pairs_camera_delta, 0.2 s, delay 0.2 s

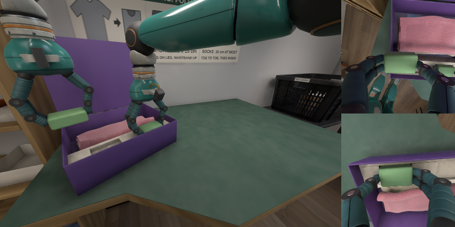R -69 40 374, 0 92 40, -77 26 -59, 66, tips 0 -46 145, 12 37 147, -12 37 147. L -249 -1 276, 0 91 42, 75 -27 61, 65, tips 0 46 146, 12 -36 147, -12 -36 147. Base. Head 0 24. Camera 269, 0 -91 -41

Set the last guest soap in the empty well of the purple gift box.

R: position x=+0 y=+0 z=+0 rotation rx=+0.1 ry=+0.1 rz=-0.1 grip=+11 thumb thumb_x=+0 thumb_y=-6 thumb_z=+0 index index_x=+0 index_y=+7 index_z=+0 middle middle_x=+0 middle_y=+7 middle_z=+0 | L: position x=+0 y=-1 z=+0 grip=-15 thumb thumb_x=+0 thumb_y=-14 thumb_z=-1 index index_x=+0 index_y=+11 index_z=-1 middle middle_x=+0 middle_y=+10 middle_z=-1 | base forward=+0 left=+0 turn_left=+0.0
